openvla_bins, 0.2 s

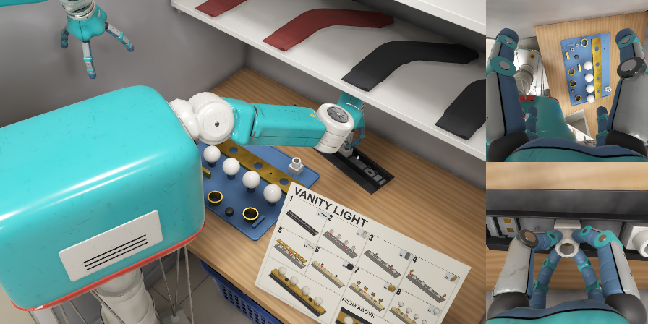R 325 -60 1561, -1 77 63, 10 -63 77, 21, tips 0 -17 123, 17 0 123, 0 17 123, -17 0 123. L -324 -259 1110, -2 36 93, 4 -93 36, 126, tips 0 73 123, 73 0 123, 0 -73 123, -73 0 123. Base. Camera 1157, 2 -68 -73

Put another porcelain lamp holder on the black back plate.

129 127 129 129 129 128 12 128 128 128 128 128 128 128 128 128 128 128 128 128 128 128 128 128 128 255 128 128 128 128 128 128 128 128 128 128 128 128 128 128 128
